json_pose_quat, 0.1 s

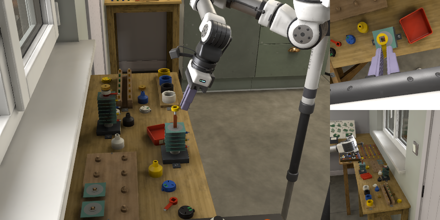R 651 176 182, 35 -1 -94, 0 -100 1, 9. Base. Camera 795 1219 737, -7 -87 -48, -100 8 0
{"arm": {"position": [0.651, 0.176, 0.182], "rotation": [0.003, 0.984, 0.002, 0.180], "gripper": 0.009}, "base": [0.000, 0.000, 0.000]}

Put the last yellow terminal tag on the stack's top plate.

{"arm": {"position": [0.651, 0.177, 0.167], "rotation": [0.002, 0.984, 0.006, 0.180], "gripper": 0.000}}
